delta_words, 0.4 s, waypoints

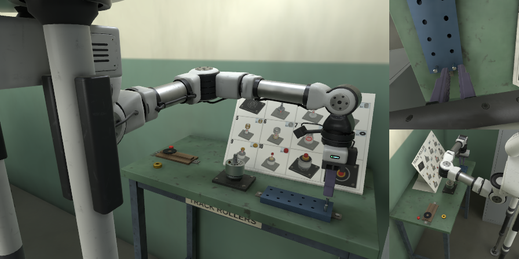R 332 327 579, 1 100 0, 46 0 89, 16. Base. Camera 387, 0 29 96, 100 0 0

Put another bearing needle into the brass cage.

R down 2 away 1 tipaway 0 B499500500
